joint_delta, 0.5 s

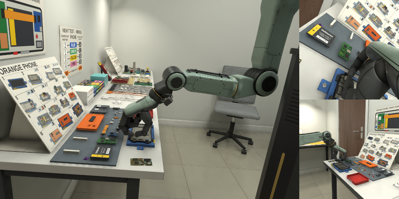R joints -71 -5 101 -12 -61 20, 251 433 25, 1 -1 -100, 60 80 0, 0, tips 23 44 128, 24 68 131, 8 54 76, -14 51 67. Torso joints 700. Base. Camera -387 771 376, 82 -50 -27, -50 -86 8

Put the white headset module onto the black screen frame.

R498499497508504499500t501504498i501497498m500499501r500499501 B500500500
